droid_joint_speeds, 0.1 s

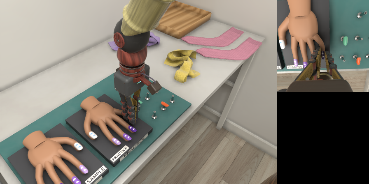R joints 26 22 36 92 0 30 -4, 518 -242 64, 0 0 -100, -39 -92 0, 12. Torso joints 261. Camera 358 181 586, 23 -69 -68, -94 -33 2

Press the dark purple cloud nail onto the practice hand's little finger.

[0.00, 0.00, 0.00, 0.00, 0.00, 0.00, 0.00, 0.80, 0.000]
